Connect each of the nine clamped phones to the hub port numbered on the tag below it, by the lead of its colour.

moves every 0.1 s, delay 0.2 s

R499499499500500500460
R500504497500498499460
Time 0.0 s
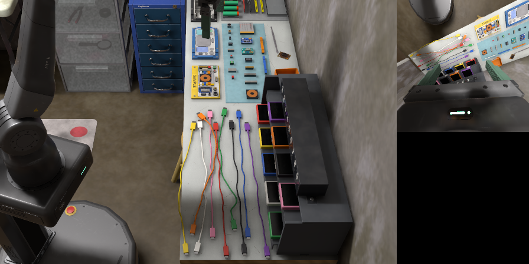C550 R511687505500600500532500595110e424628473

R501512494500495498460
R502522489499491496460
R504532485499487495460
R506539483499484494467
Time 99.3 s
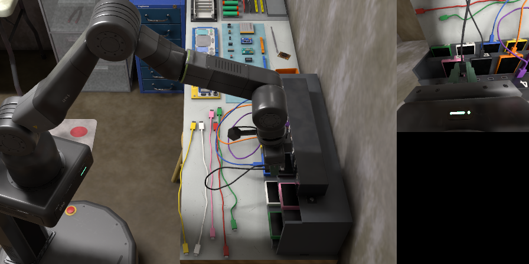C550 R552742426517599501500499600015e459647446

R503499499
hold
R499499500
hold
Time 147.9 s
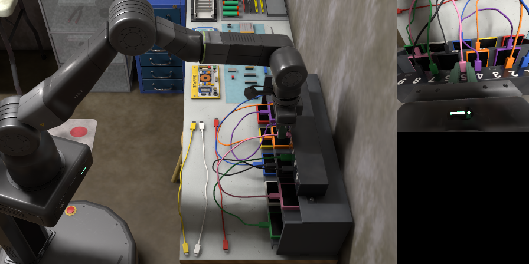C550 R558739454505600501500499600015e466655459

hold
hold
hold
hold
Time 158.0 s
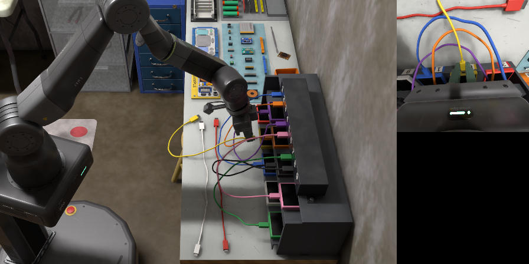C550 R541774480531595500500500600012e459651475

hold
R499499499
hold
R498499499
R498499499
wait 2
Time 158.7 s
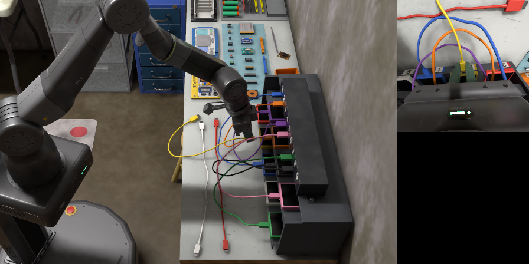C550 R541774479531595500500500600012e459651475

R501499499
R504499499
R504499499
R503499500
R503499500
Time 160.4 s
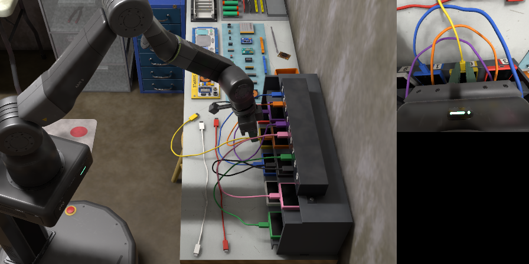C550 R545774479530595500500500600012e461653475

hold
hold
R498499499500500500510
hold
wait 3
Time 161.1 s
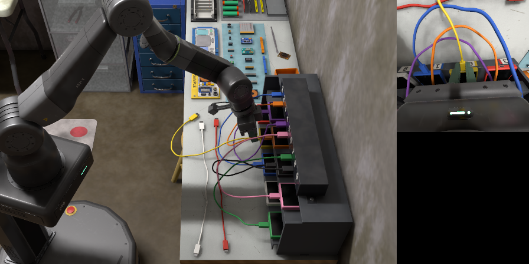C550 R544774479531595500500500600022e461653475

hold
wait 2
R496490499
R492479499500498501500
R487465500500494501500
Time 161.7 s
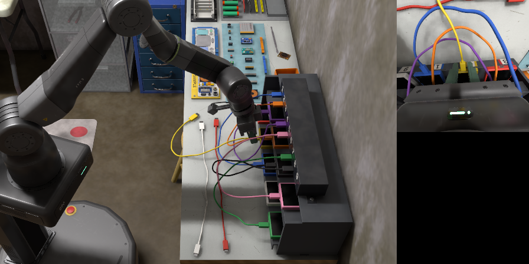C550 R544772479531595500500500600022e460652474

R483456501500491502500
R480451503500489502500
R478451506500488502500
R473455512500488502500
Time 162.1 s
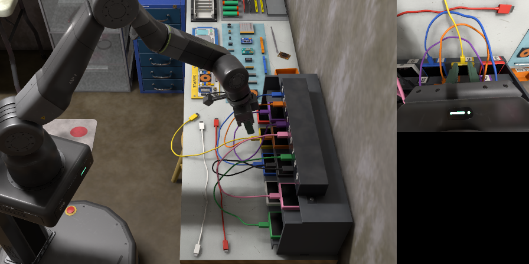C550 R538757480529596503490500599022e449641471

R469461519500489502500
R464474526499489502500
R460488530499488503500
R459504532499488503500
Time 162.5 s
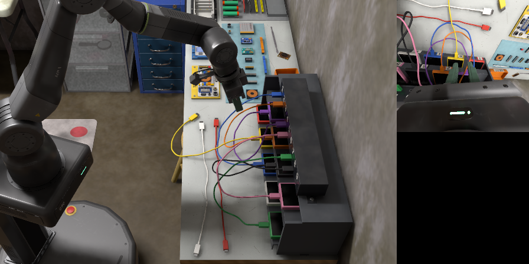C550 R527739487526596507472500596022e434631470

R462516532499488502500
R466527529500488502500
R470536525500489502500
R475542520499489502500
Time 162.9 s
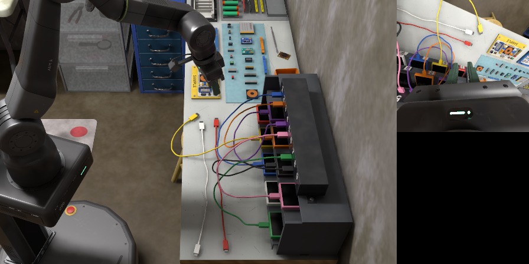C550 R510743501521597510455501589022e428629475

R479545517499488502500
R485544512499489502500
R490541508500491501500
R493535504500492501500
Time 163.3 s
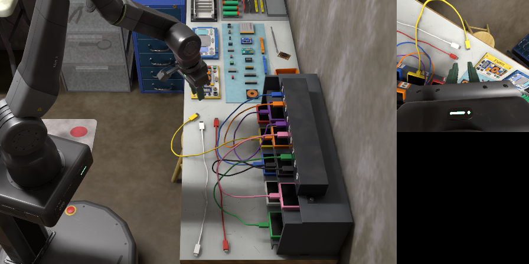C550 R499764510515598511439500579022e434636484

R496527502500494501500
R498518501500496500500
R499511500
R499505499500499500500
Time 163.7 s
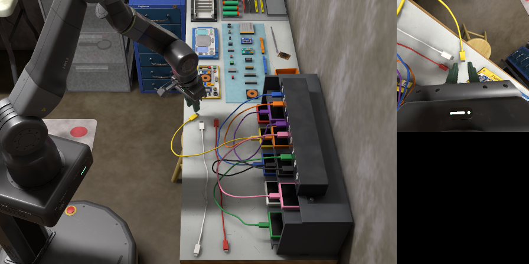C550 R498776512513598512432500574022e441642489

R499501499
R500500499
hold
hold
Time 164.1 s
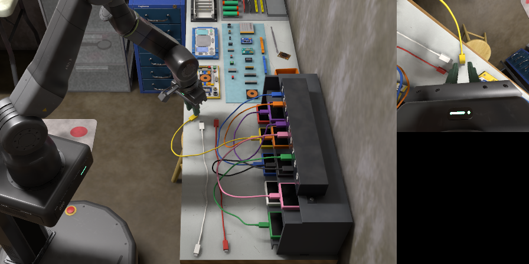C550 R498778512513598512431500572022e442643490

hold
R498507498500501500503
R497515497500502500500
R497517498500502500500
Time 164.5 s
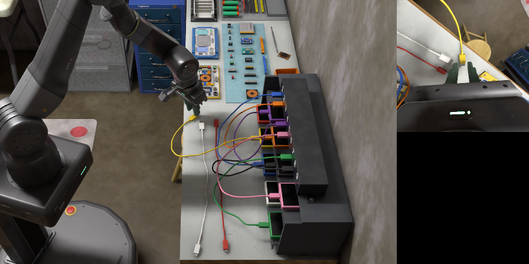C550 R498780512513598512432500573022e443644490

R498514499
R499508499
hold
hold
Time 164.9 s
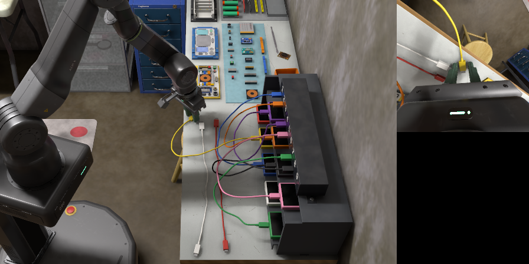C550 R497786511513598512433500574025e446647493

R499499499500500500475
hold
hold
hold
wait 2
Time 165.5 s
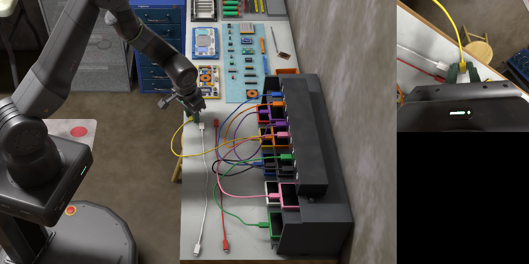C550 R497786511513598512433500574015e446647493

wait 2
R497490499500501500500
R495481497500502500500
R490471488500504500500
R487466477500507500500
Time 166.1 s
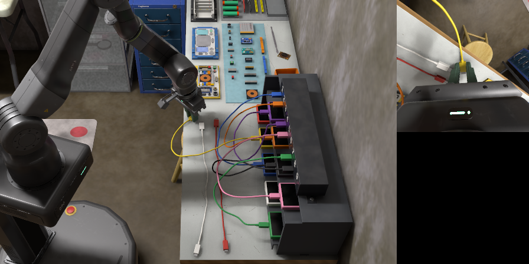C550 R497783511513598512434500575015e443644491

R490464467500509500500
R495466462500509500500
R501468460500509500500
R506469459499509500500
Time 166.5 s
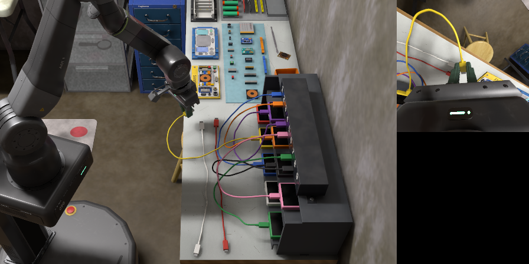C550 R492767498514598511443499582015e433633479

R510470458499509500500
R514471459499510500500
R518473460500510500500
R522474461500509500500
